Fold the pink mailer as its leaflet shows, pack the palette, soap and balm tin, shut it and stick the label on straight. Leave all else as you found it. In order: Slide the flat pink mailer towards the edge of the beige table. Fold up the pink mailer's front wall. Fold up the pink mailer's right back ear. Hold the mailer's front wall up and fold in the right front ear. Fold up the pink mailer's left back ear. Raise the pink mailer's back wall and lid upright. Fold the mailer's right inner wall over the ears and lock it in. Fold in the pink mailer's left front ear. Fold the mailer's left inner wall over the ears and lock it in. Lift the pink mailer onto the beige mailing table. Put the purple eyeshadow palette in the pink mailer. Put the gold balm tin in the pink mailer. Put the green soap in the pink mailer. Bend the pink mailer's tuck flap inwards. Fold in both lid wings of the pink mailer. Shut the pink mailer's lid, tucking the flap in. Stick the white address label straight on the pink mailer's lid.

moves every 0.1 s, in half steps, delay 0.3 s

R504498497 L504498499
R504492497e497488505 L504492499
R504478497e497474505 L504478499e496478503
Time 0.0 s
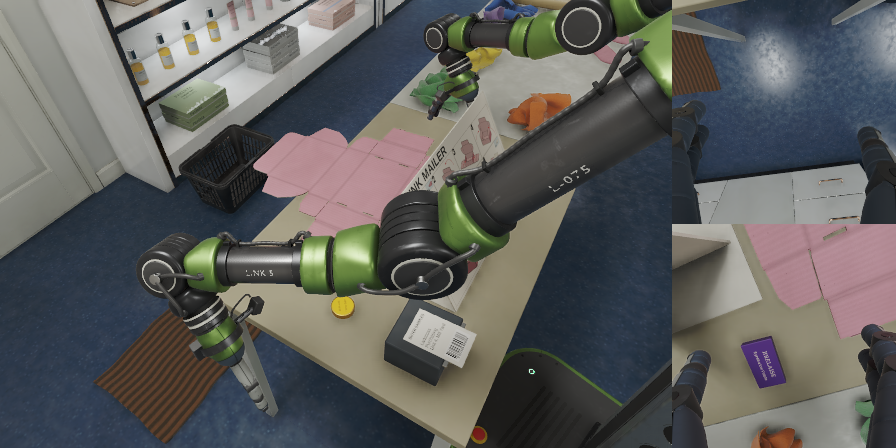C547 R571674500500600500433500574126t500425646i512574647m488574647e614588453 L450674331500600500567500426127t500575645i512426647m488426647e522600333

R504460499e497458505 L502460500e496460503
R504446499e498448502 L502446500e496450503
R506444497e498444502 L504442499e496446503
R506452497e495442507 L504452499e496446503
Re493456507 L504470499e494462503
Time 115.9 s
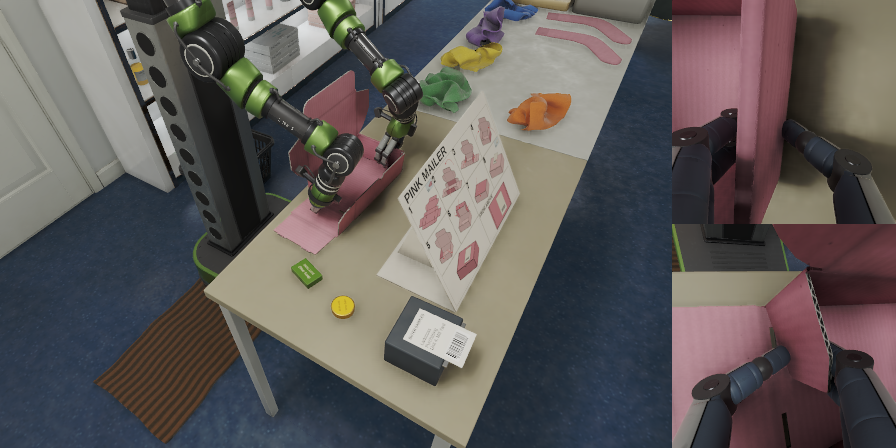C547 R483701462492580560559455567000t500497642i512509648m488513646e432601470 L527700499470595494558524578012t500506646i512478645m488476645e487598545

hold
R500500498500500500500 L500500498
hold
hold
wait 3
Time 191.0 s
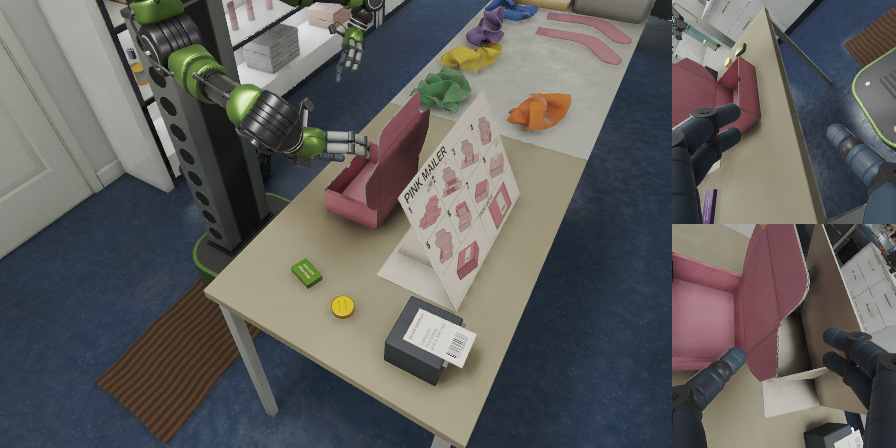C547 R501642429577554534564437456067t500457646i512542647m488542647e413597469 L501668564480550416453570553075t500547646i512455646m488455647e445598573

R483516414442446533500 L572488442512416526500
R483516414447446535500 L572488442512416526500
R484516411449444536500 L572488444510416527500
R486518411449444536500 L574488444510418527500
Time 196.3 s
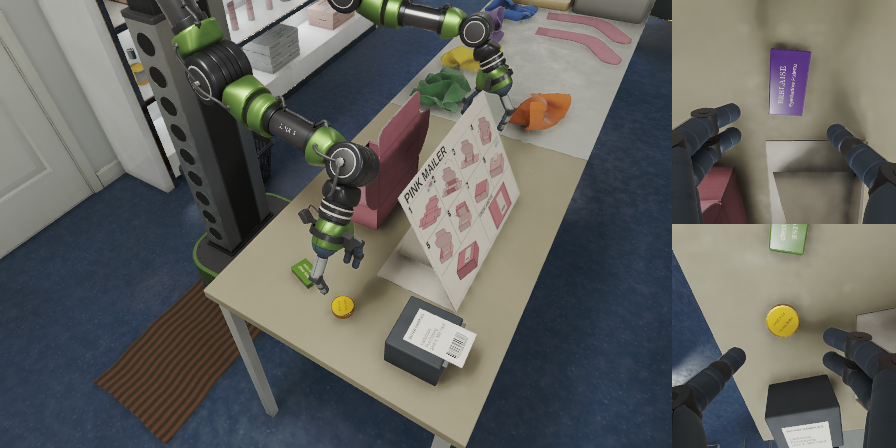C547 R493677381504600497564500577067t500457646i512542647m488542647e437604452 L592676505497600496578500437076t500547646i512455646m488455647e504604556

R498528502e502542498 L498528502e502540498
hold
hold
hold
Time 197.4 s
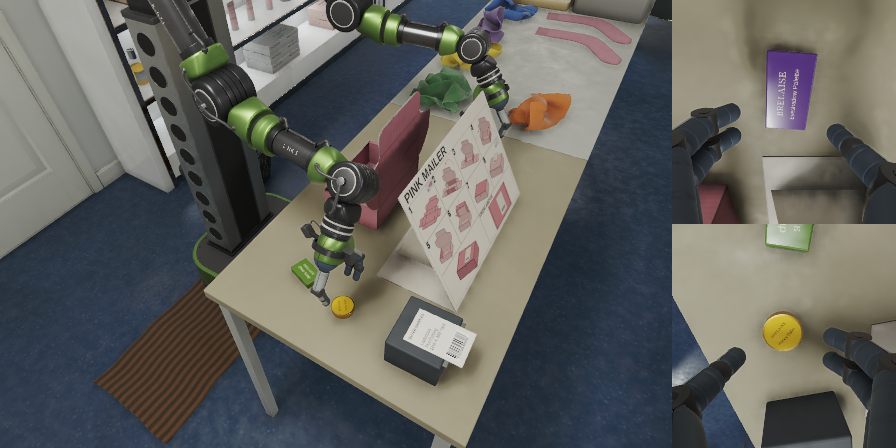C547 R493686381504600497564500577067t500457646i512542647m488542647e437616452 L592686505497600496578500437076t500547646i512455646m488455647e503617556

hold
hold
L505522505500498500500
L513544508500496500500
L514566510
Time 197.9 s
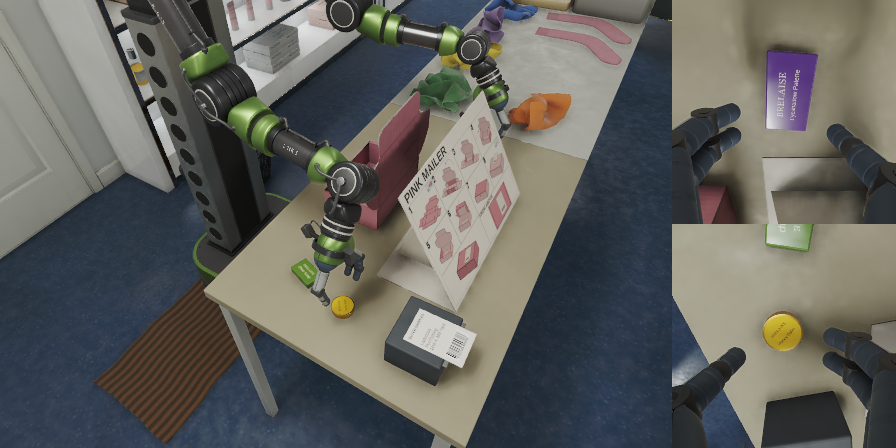C547 R493686381504600497564500577067t500457646i512542647m488542647e437616452 L592686505497600496578500437076t500547646i512455646m488455647e503616556

L509568507
L503558506
L500542502
L498524502
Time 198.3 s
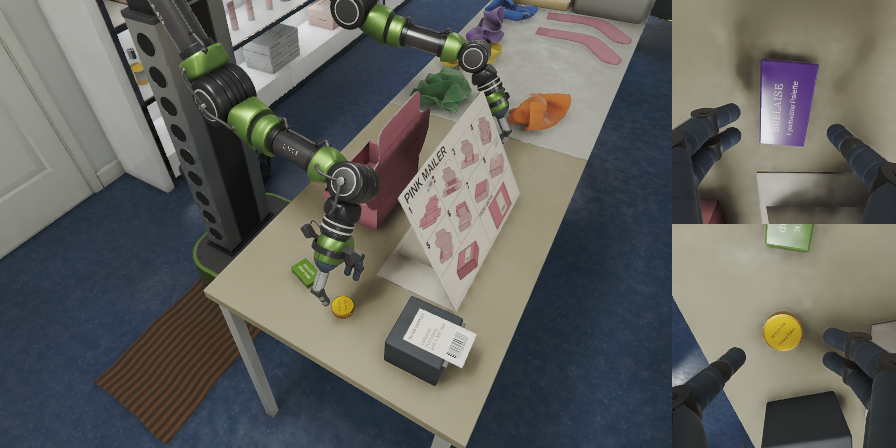C547 R493686381504600497564500577067t500457646i512542647m488542647e437616452 L594694506496600496579500438076t500547646i512455646m488455647e506614555

hold
hold
hold
hold
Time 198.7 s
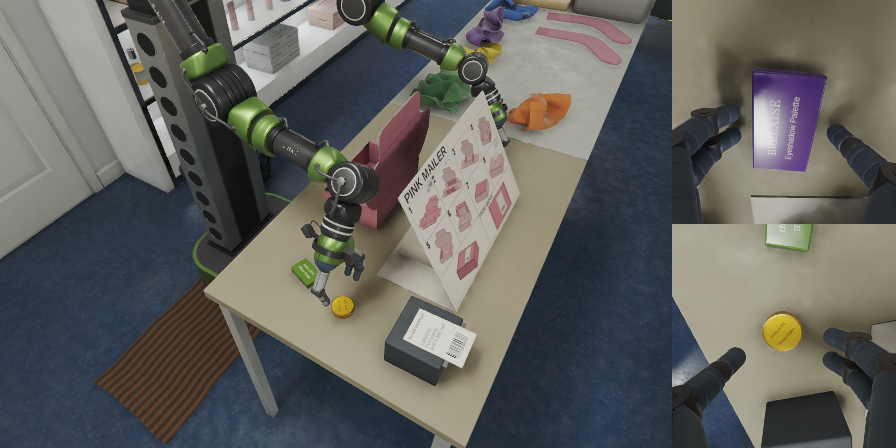C547 R493686381504600497564500577067t500457646i512542647m488542647e437616452 L595701506497600496579500439076t500547646i512455646m488455647e510611554

hold
Lt500495500i500505500m500505500
hold
Lt500495500i500505500m500505500
Lt500495500i500505500m500505500
Lt500495500i500505500m500505500
Lt500495500i500505500m500505500
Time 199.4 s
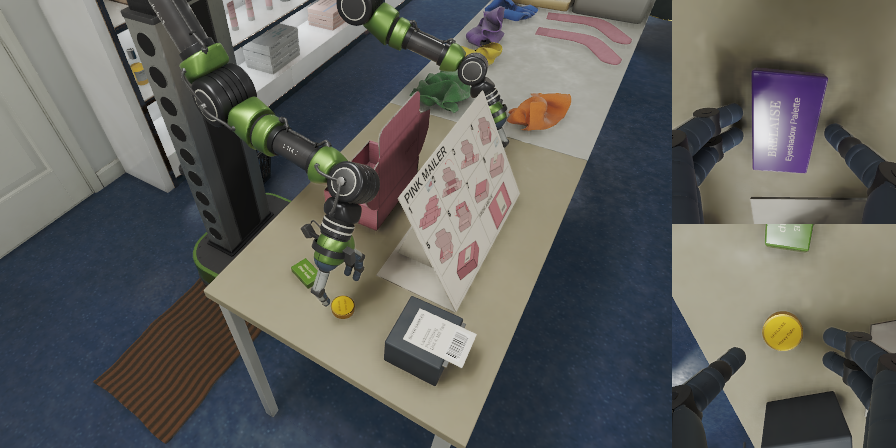C547 R493686381504600497564500577067t500457646i512542647m488542647e437616452 L595701506497600496579500439069t500544646i512458646m488458647e510611554

Lt500495500i500505500m500505500
Lt500495500i500505500m500505500
Lt500495500i500505500m500505500
Lt500499500i500501500m500501500
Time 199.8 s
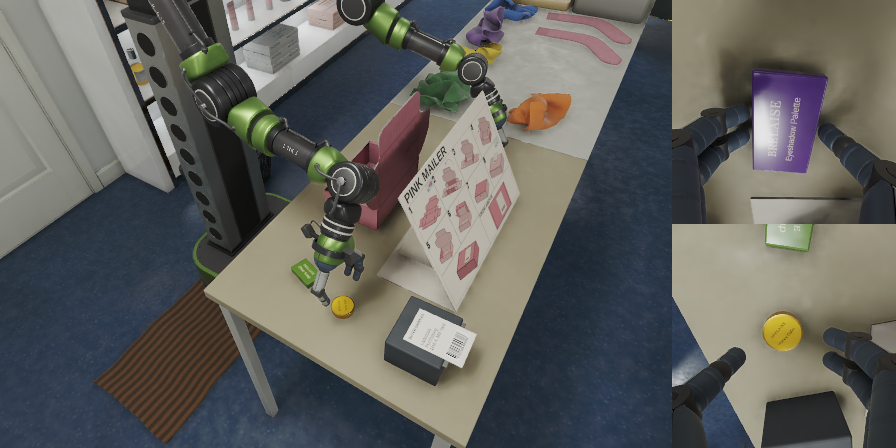C547 R493686381504600497564500577067t500457646i512542647m488542647e437616452 L595701506497600496579500439057t500538646i512464647m488464647e510611554

Lt500495499i500503499m500503499
Lt500490498i500506499m500507499
Lt500488497i500509498m500509498
hold
Lt500489498i500510499m500510499
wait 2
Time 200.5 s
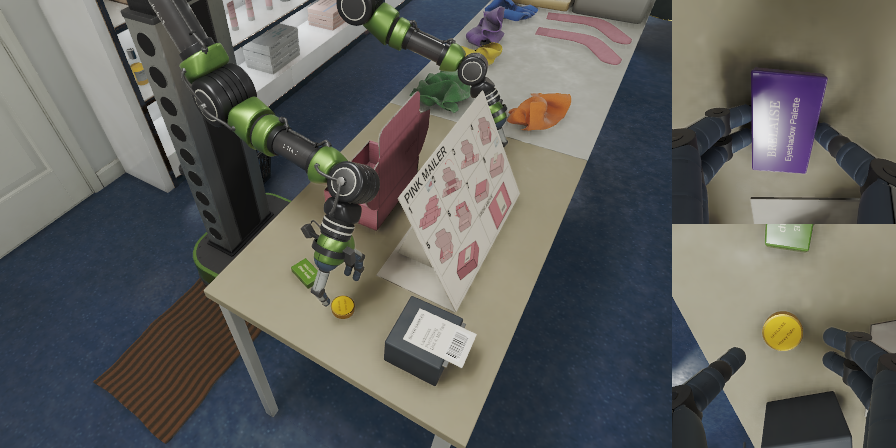C547 R493686381504600497564500577067t500457646i512542647m488542647e437616452 L595701506497600496579500439052t500534645i512466646m488466647e510611554

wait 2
L498476500
R496498501 L498454500
L498434500
R494498501 L496434503
L496452503
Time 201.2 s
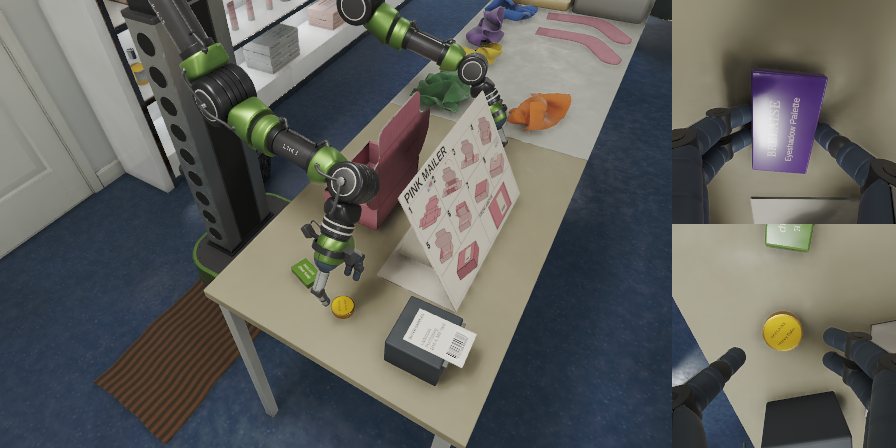C547 R493686381504600497564500577067t500457646i512542647m488542647e437616452 L595700506497600496579500439051t500534645i512466647m488466647e509612554

hold
hold
hold
R503520495
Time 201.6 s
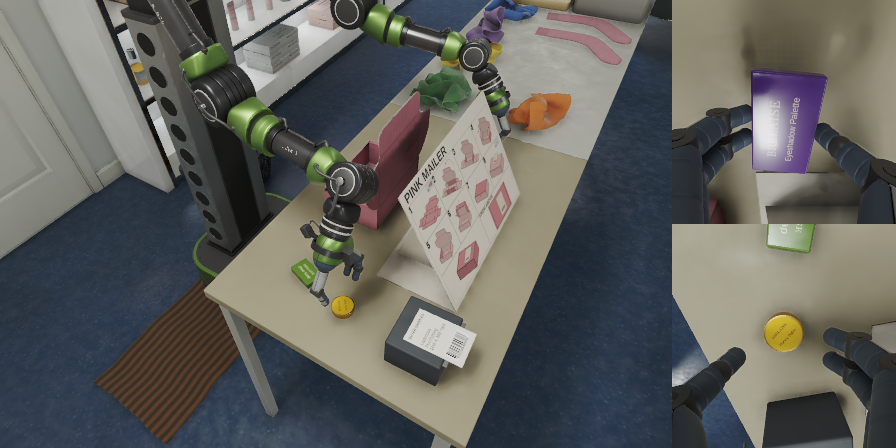C547 R493686381504600497564500577067t500457646i512542647m488542647e437617452 L595691506497600496579500439051t500534645i512466647m488466647e506615556

R508544489
R508564489 L498496500
R505568493
R502558498
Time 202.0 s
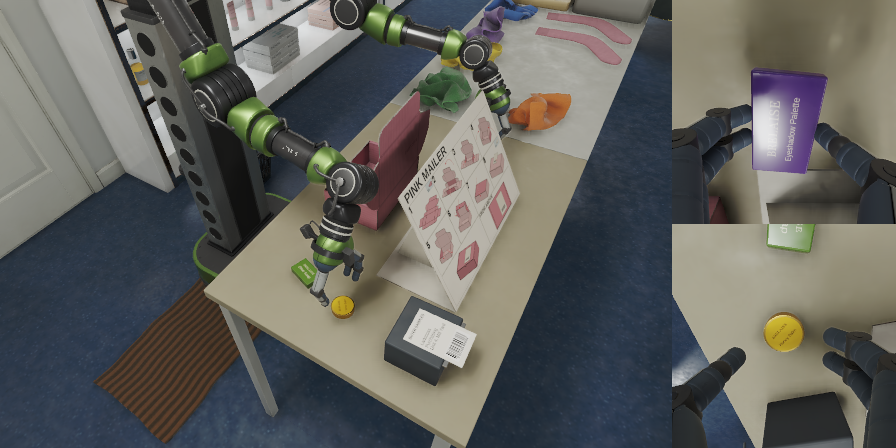C547 R493687381504600497563500577067t500457646i512542647m488542647e437616452 L595690507497600496579500439051t500534645i512466647m488466647e506615556

R498542500
R498524502
hold
hold
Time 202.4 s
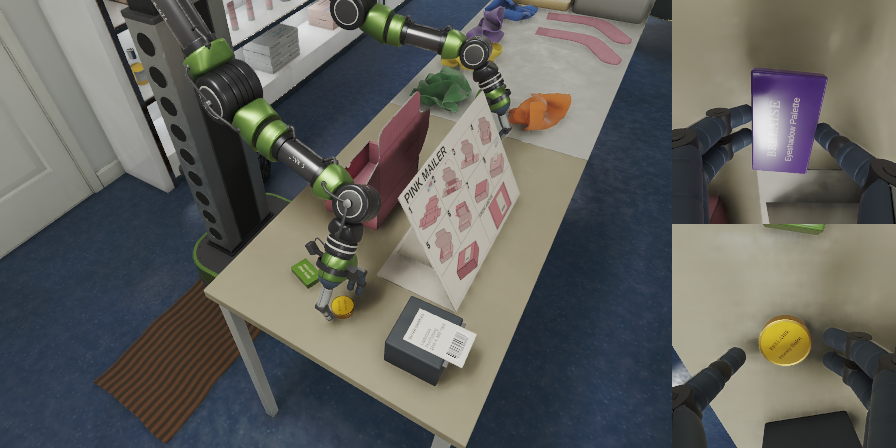C547 R494698379503600497564500577067t500457646i512542647m488542647e442612448 L595690506497600496579500439051t500534645i512466647m488466647e506615556

hold
hold
hold
R496496503
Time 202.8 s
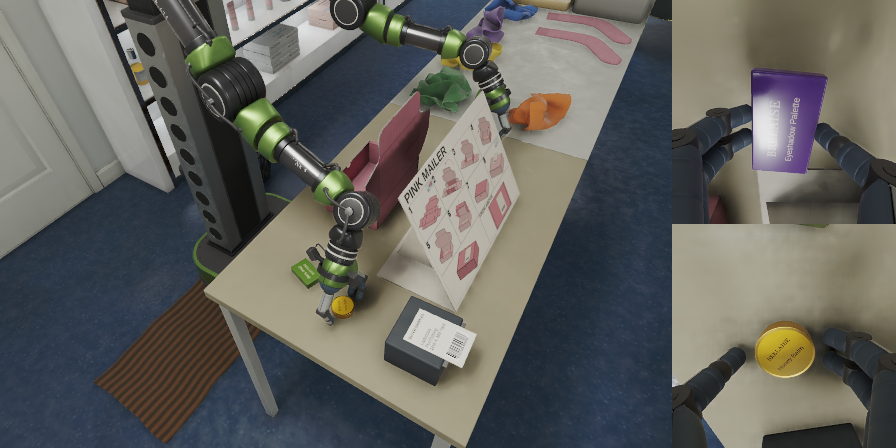C547 R494701379504600497564500577067t500457646i512542647m488542647e443610446 L595690506497600496579500439051t500534645i512466647m488466647e506615556

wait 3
Rt500504500i500496500m500496500
Rt500505500i500495500m500495500
Rt500505500m500495500
Rt500505500i500495500m500495500
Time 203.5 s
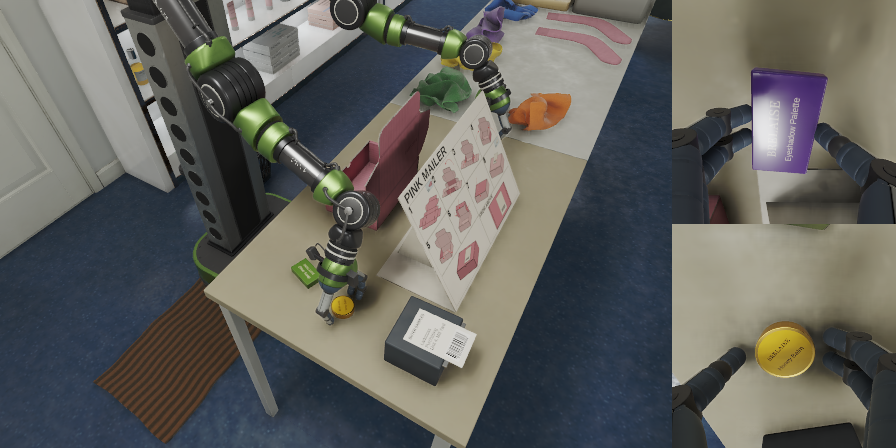C547 R494701379504600497564500577066t500458646i512541647m488541647e443611447 L595690506497600496579500439051t500534645i512466647m488466647e506615556

Rt500505500i500495500m500495500
Rt500505500i500495500m500495500
Rt500505500i500494500m500495500
Rt500505500i500494500m500495500
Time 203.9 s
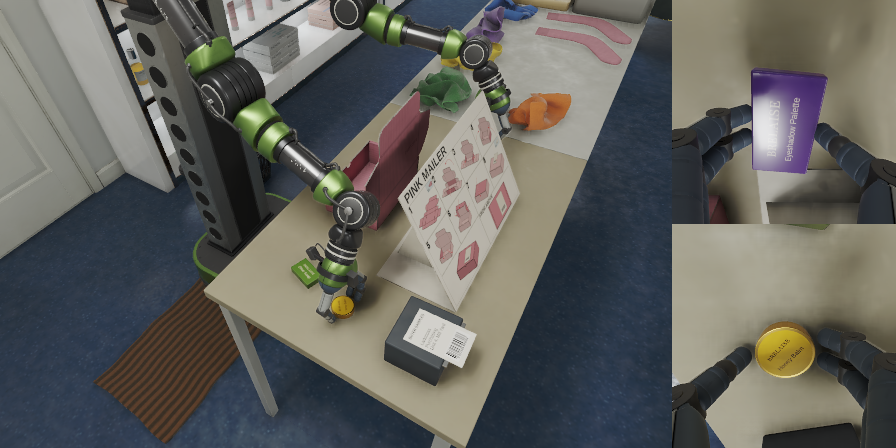C547 R494701379504600497564500577054t500464646i512535647m488535647e443611447 L595690506497600496579500439051t500534645i512466647m488466647e506615556

Rt500505500i500494500m500494500
Rt500501500i500499500m500499500
Rt500505499i500496499m500497499
Rt500510497i500493498m500494498
Rt500513497i500490498m500491498
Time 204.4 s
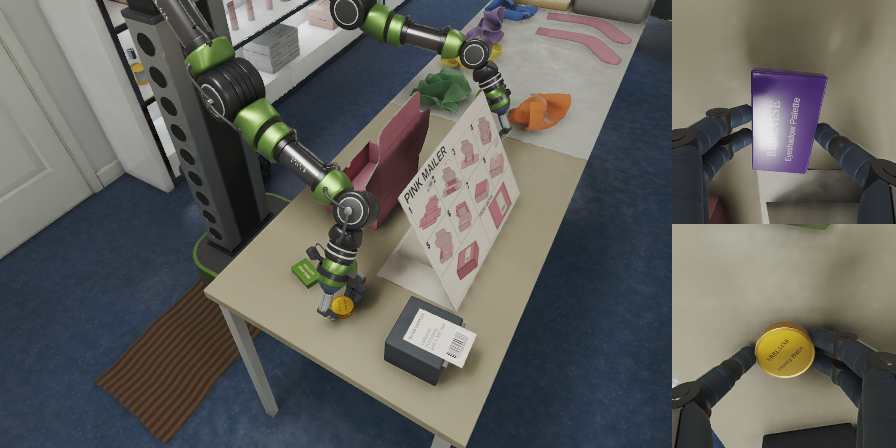C547 R494701379504600497564500577046t500468646i512531647m488531647e443611447 L595690506497600496579500439051t500534645i512466647m488466647e506615556

Rt500512497i500491498
Ri500490497m500491498
hold
Ri500490498
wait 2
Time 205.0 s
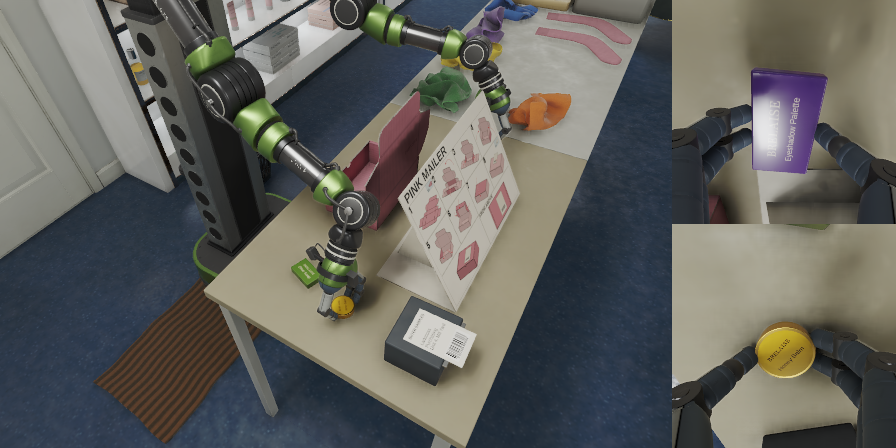C547 R494701379504600497564500577044t500470645i512530647m488530647e443611447 L595690506497600496579500439051t500534645i512466647m488466647e506615556

R496476501
R496454501
R496436503
R499432506502502498500
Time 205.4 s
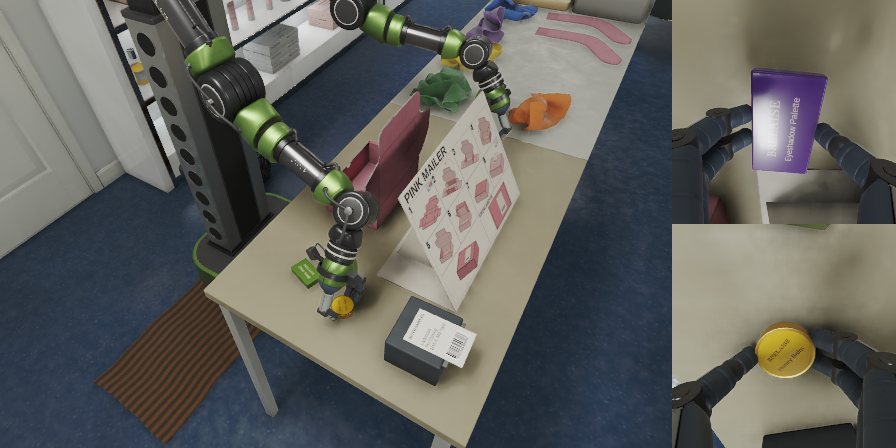C547 R494701379504600497564500577044t500470645i512530647m488530647e443611447 L595690506497600496579500439051t500534645i512466647m488466647e506615556

R507440519504516487500
R517448534507530477500
R526456549507542469500
R533458554509546468500
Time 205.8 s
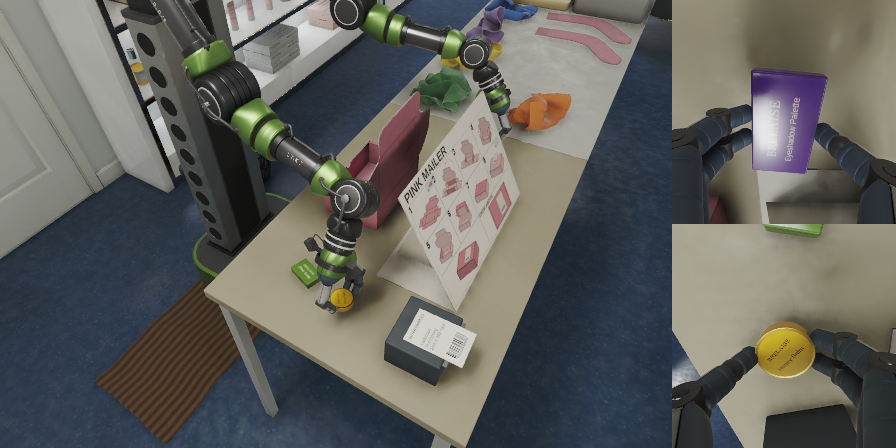C547 R494693379504600497564500577044t500470645i512530647m488530647e440614450 L595690506497600496579500439051t500534645i512466647m488466647e506615556

R535460555510546470500
R532462552508544472500
R522474537505530481500
R509486521
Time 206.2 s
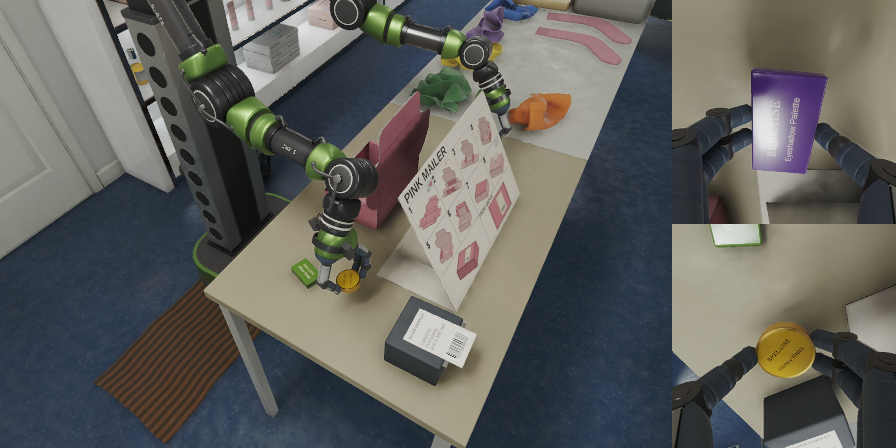C547 R498685386519598498577487562044t500470645i512530647m488530647e436618454 L595690506497600496579500439051t500534645i512466647m488466647e506615556

hold
hold
R498500500502500500500
hold
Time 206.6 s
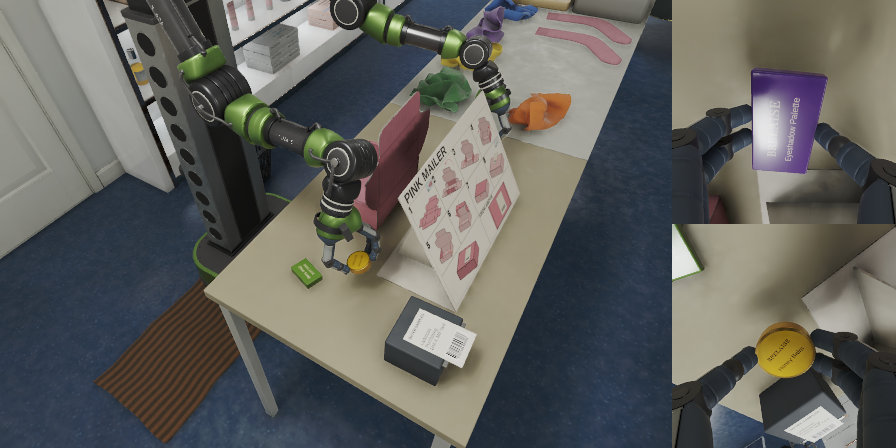C547 R503680393530595496586474545044t500470645i512530647m488530647e434620457 L595690506497600496579500439051t500534645i512466647m488466647e506615556

hold
R498496500
R498486500e504488497 L498488502e506486497
R498470500e504472497 L498472502e506470497
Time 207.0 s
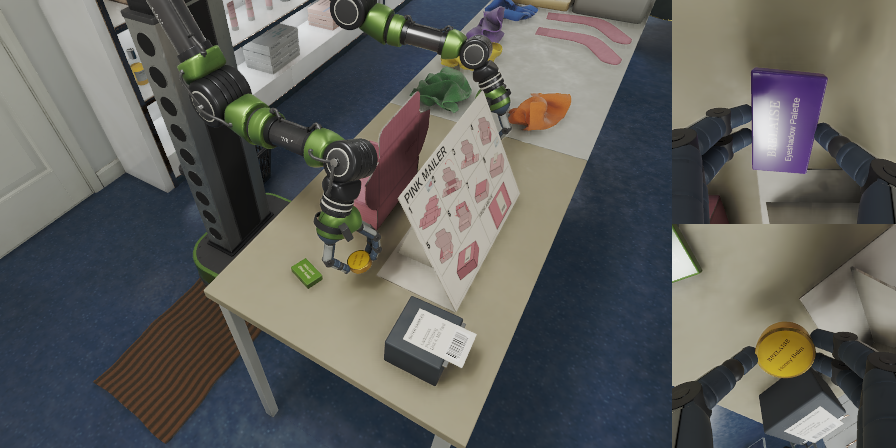C547 R503680393530595497586474545044t500470645i512530647m488530647e434620457 L595690506497600496579500439051t500534645i512466647m488466647e506615556

R498452502e504456499 L498452500e504454497
R498440502e504448499 L498440500e504446497
R498438502e504446499 L496436501e504444497
R498446500e504444497 L498444502e506442497
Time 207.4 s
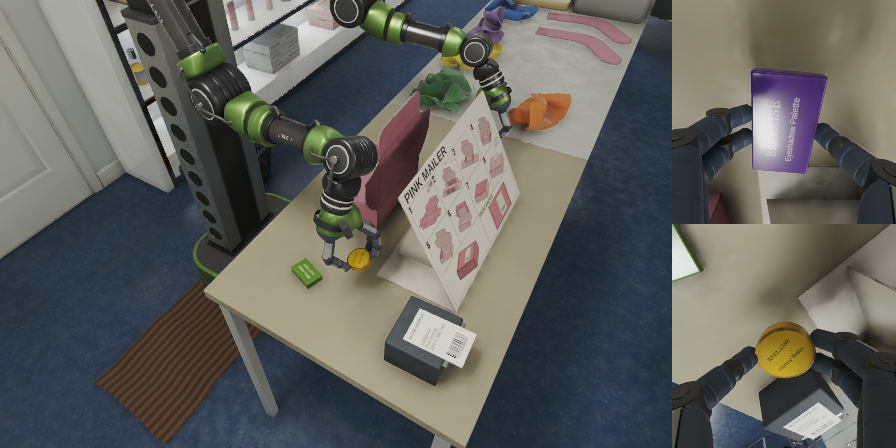C547 R503677392530595497586474545044t500470645i512530647m488530647e434618457 L595688506497600496579500439051t500534645i512466647m488466647e506614556

R498464500e504452497 L498462502e507448495
hold
hold
hold
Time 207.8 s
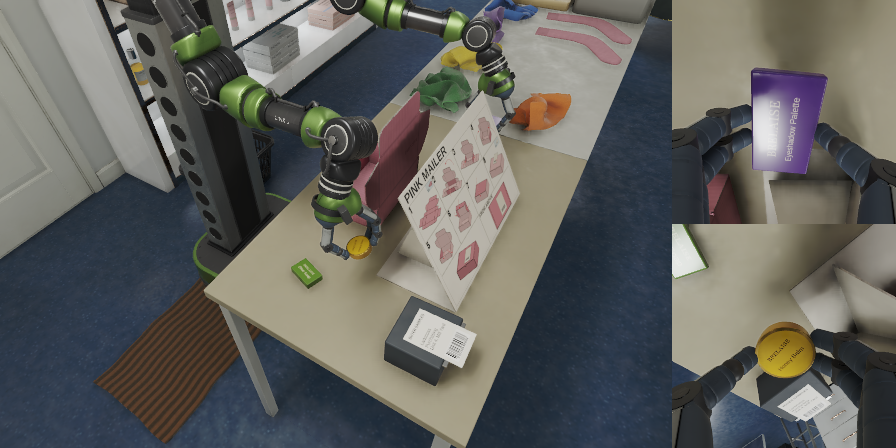C547 R503667393531595497585474545044t500470645i512530647m488530647e434610457 L595678506497600496579500439051t500534645i512466647m488466647e506605556

hold
R498496502
Lt500490499i500510498m500510498
L492496501506512497500
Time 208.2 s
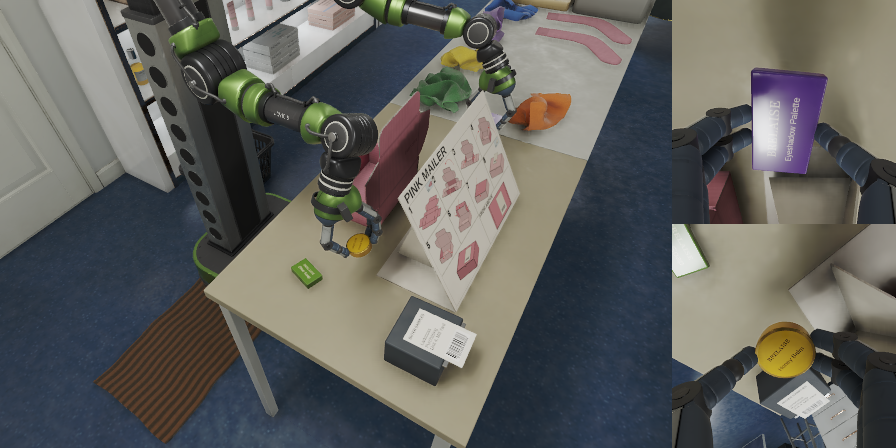C547 R503667392530595497586474545044t500470645i512530647m488530647e434606457 L595677506497600496579500439051t500534645i512466647m488466647e506601556

L482494503513538494500
L472494504521562491500
L467492507525576490500
L465494509525580490500
L465492509525580490500
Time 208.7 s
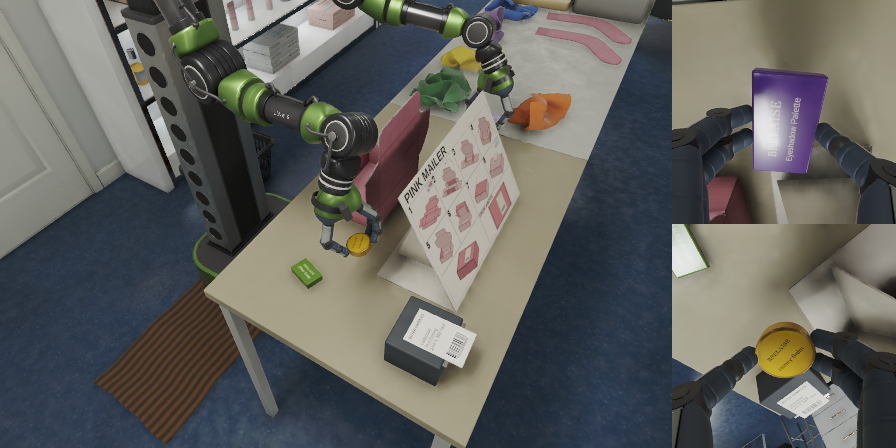C547 R503666393530595497586474545044t500470645i512530647m488530647e434606457 L593676507498600500571501430051t500535646i512467646m488467647e505602556

L465492507522580488500
L463494508522580488500
L463494510523580490500
L465494511523580490500
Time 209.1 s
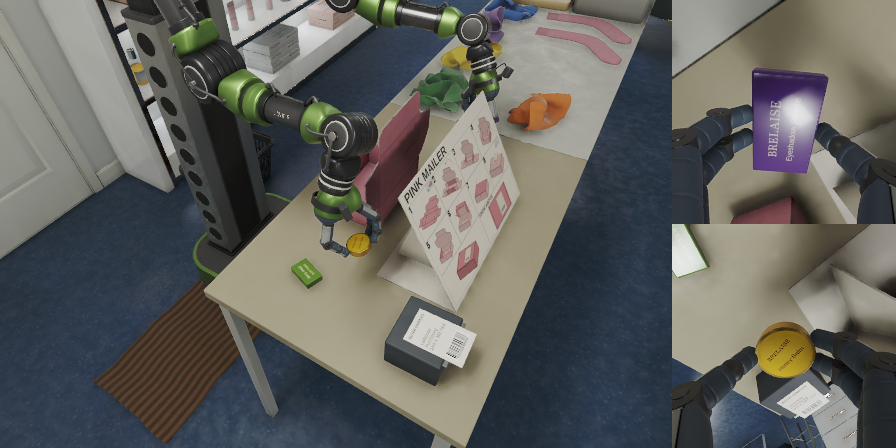C547 R503666393530595497586474545044t500470645i512530647m488530647e434606457 L588675508508599514533511406051t500535646i512467646m488467647e502604556

L465494511523580490500
L465494509521580491500
L463494512521580493500
L463494512521580493500
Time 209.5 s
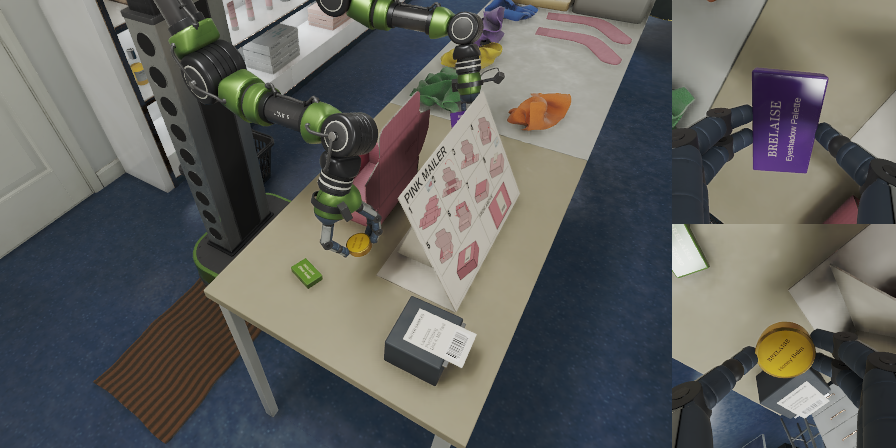C547 R503666393530595497586474545044t500470645i512530647m488530647e434606457 L582674510525595520482524405051t500535646i512467646m488467647e496607558

L463496512521580493500
L463496510521582493500
L463494510519582493500
L461494510517582495500
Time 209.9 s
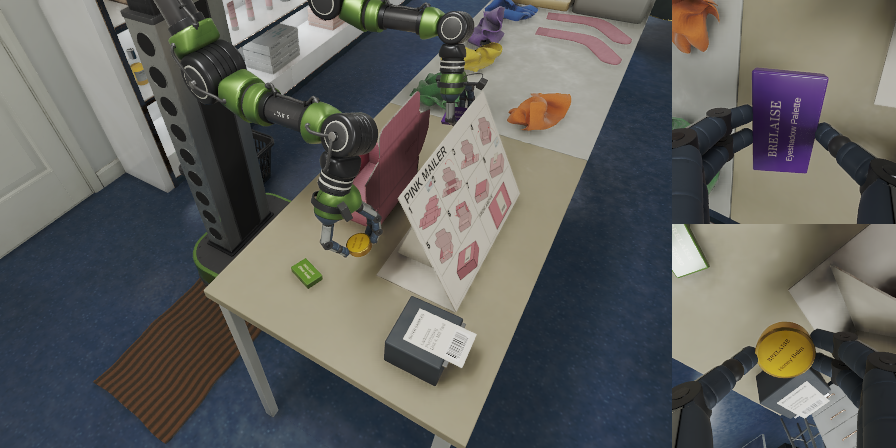C547 R503666393530595497586474545044t500470645i512530647m488530647e434606457 L577674512537591517447536423051t500535646i512467646m488467647e492609559

L459494510517582495500
L457496511516582496500
L457496509516582498500
L455496507516582498500
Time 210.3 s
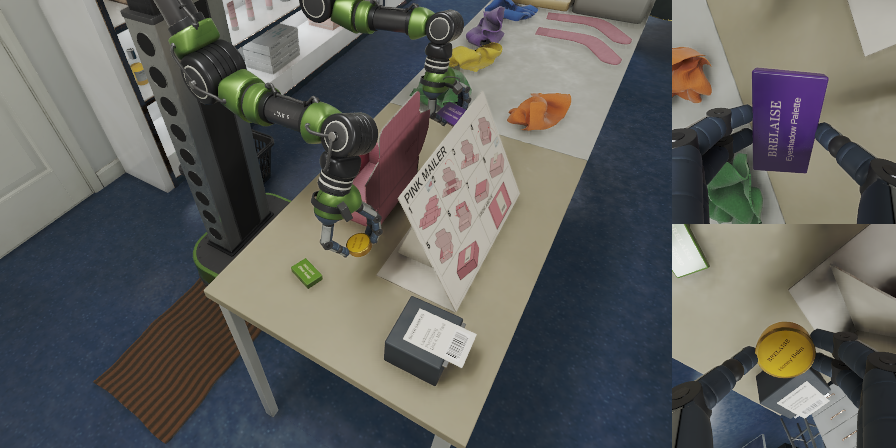C547 R503666393530595497586474545044t500470645i512530647m488530647e434606457 L571673513546588507420545460051t500535646i512467646m488467647e486612561

L452494503516582498500
L446496502516582498500
L437496500516582498500
L427498497516582496500
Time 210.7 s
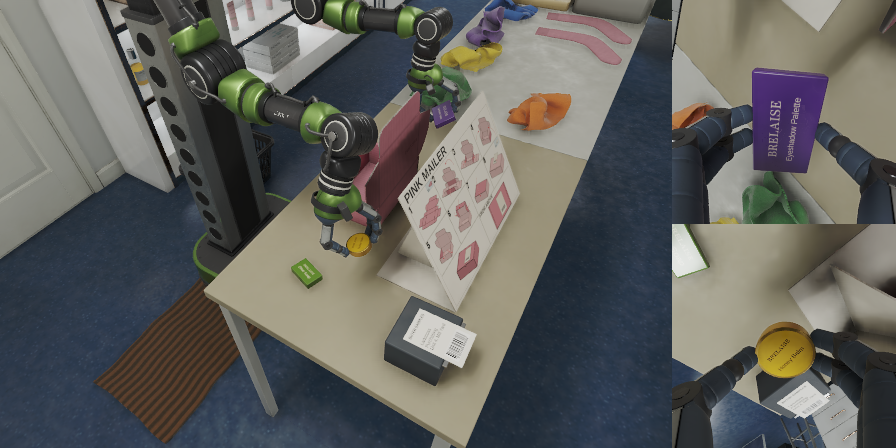C547 R503666393530595497586474545044t500470645i512530647m488530647e434606457 L563672514548587490413548512051t500535646i512467646m488467647e479614565

L416500491516582496500
L408500482517582495500
L408502470519582495500
L416502454521582495500
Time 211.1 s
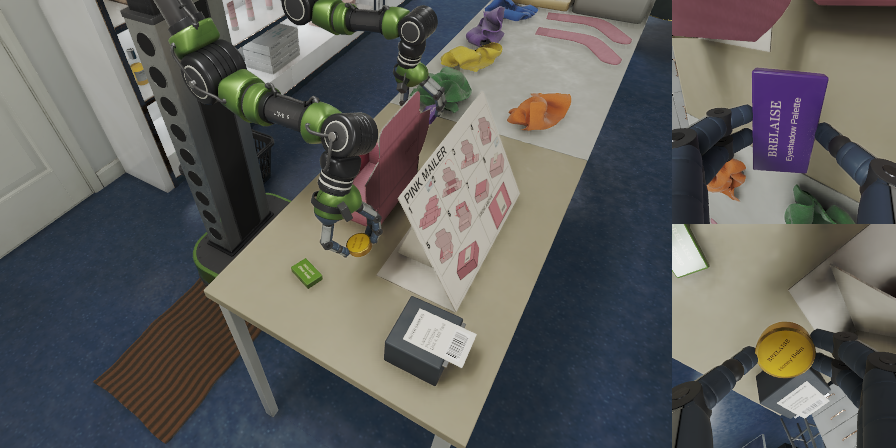C547 R503666393530595497586474545044t500470645i512530647m488530647e434606457 L553672513542588478428547550051t500535646i512467646m488467647e474615567

L424504439522580497500
L432506428524580498500
L437508421528578500500
L442510416532578499500
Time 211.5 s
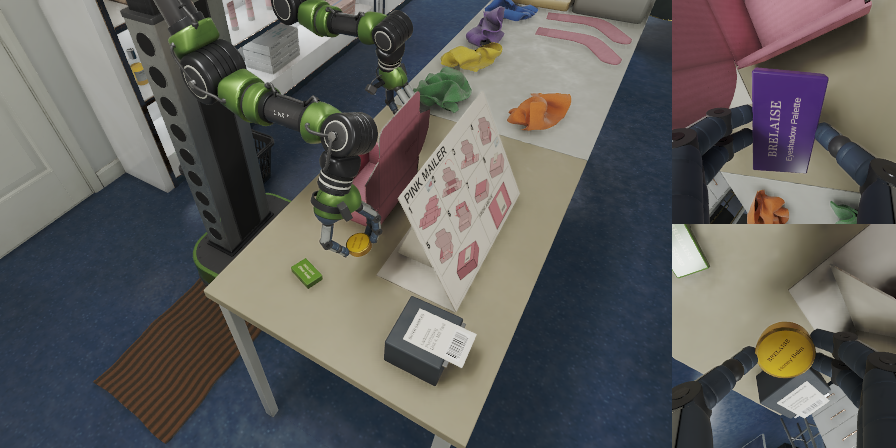C547 R503666393530595497586474545044t500470645i512530647m488530647e434606457 L538673507532590470462541583051t500535646i512467646m488467647e466617571

L448512413535576501500
L452514412537574502500
L458514413539570502500
L463516417539568502500
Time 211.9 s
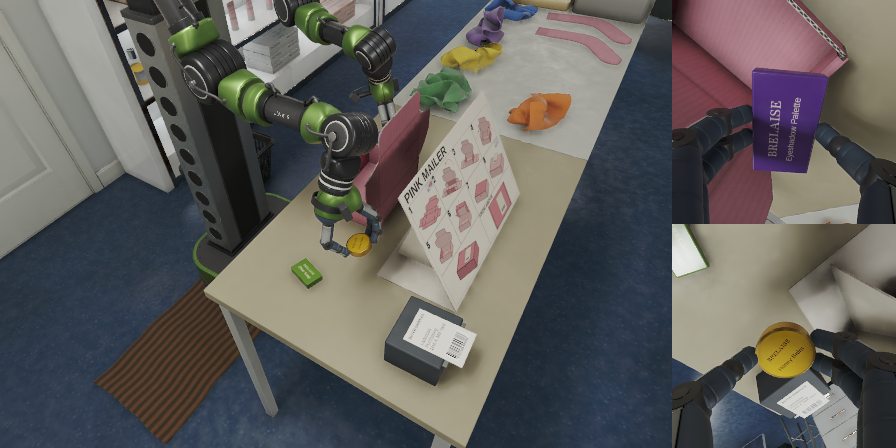C547 R503666393530595497586474545044t500470645i512530647m488530647e434606457 L526675492518595476510523597051t500535646i512467646m488467647e469615562

L472512436531554501500
L482508462518532501500
hold
hold
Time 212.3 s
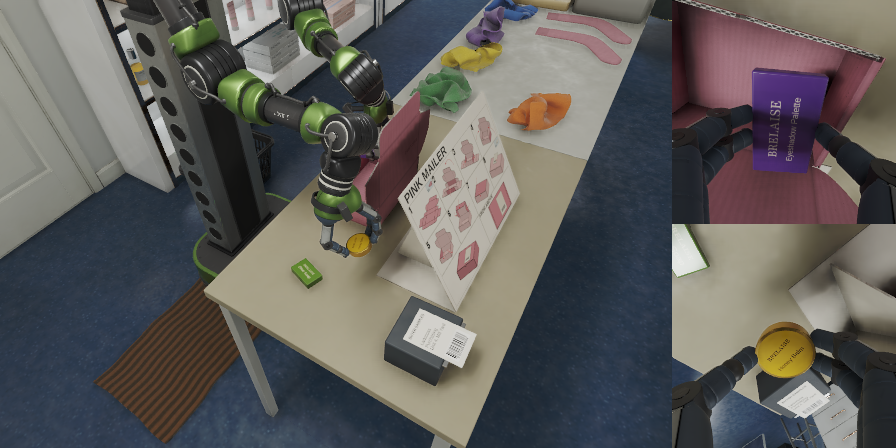C547 R503666392530595497586474545044t500470645i512530647m488530647e434606457 L520678479510599491544504590051t500535646i512467646m488467647e472612549

L501498504498500500500
hold
L500518502
L499552504498500500500
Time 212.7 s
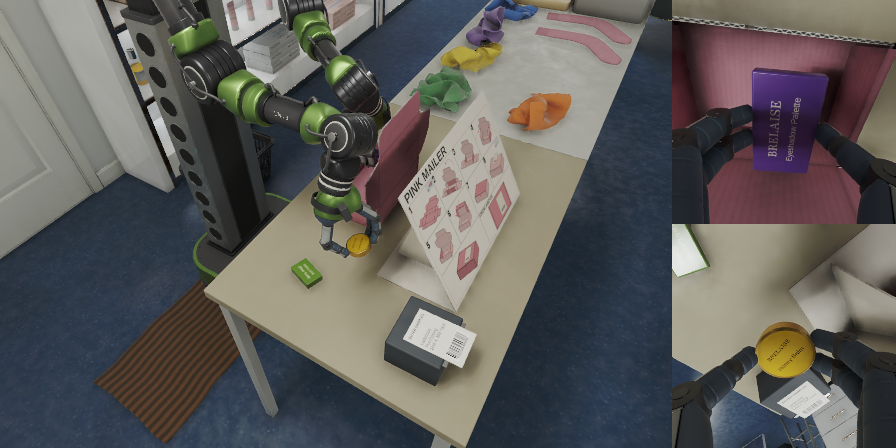C547 R503666392531595497585474545044t500470645i512530647m488530647e434606457 L519678476509599495552499585051t500535646i512467646m488467647e472609543

L497586505
L497602505
L498594502
L500568502
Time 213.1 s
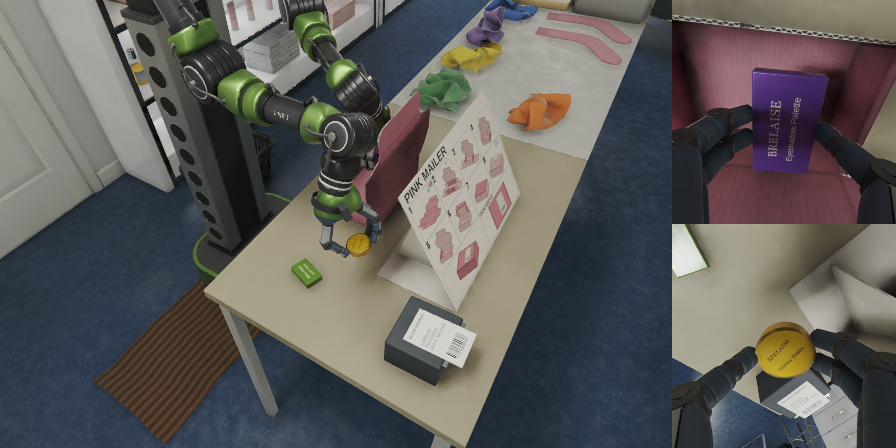C547 R503666392531595497586474545044t500470645i512530647m488530647e434606457 L519686476509599495552500585051t500535646i512467646m488467647e473609542

L500540502
L498518502
hold
hold
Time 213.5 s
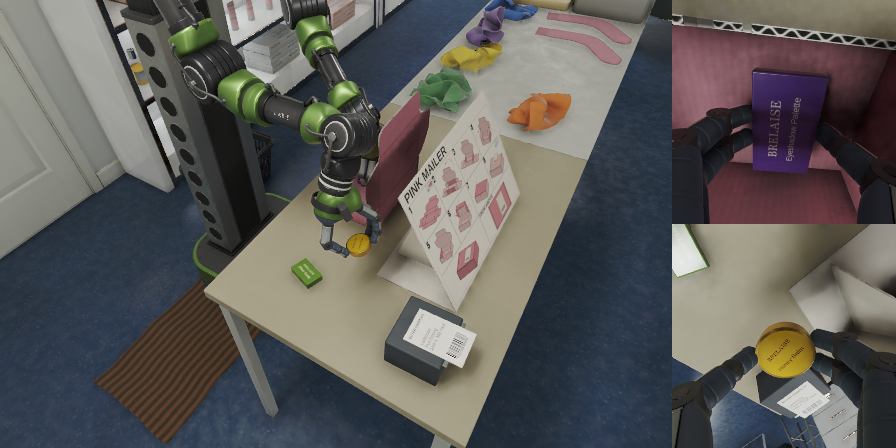C547 R503666392531595497586474545044t500470645i512530647m488530647e434606457 L519698476509599494552500585051t500535646i512467646m488467647e475607538

hold
Lt500491499i500507499m500507499
Lt500497500i500502500m500502500
Lt500501500i500499500m500499500
Lt500502500i500498500m500498500
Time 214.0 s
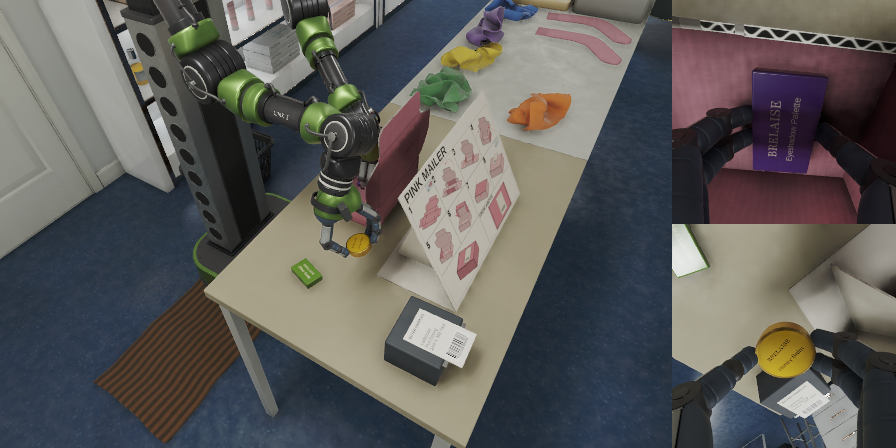C547 R503666393531595497585474545044t500470645i512530647m488530647e434606457 L519700476509599494552500585051t500535646i512467646m488467647e475606536

Lt500503500i500497500m500497500
Lt500504500i500496500m500496500
Lt500504500i500496500m500495500
hold
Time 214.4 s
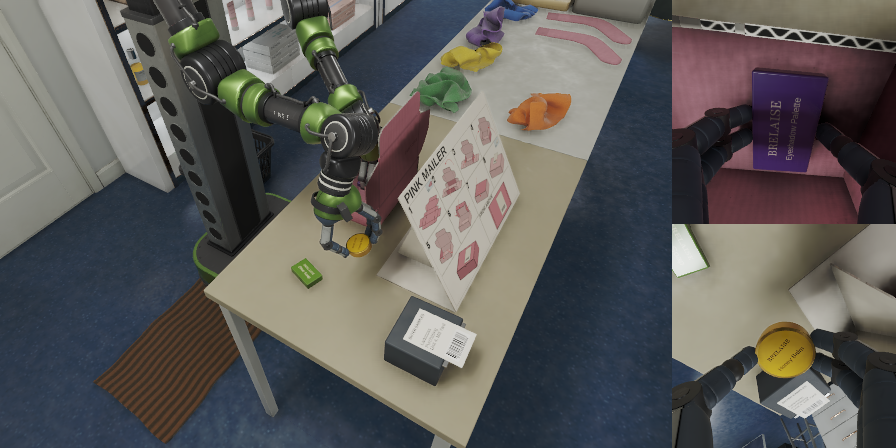C547 R503666392531595497586474545044t500470645i512530647m488530647e434606457 L519700476509599494552500585055t500537646i512465647m488465647e475606536

Li500498500
hold
hold
hold
hold
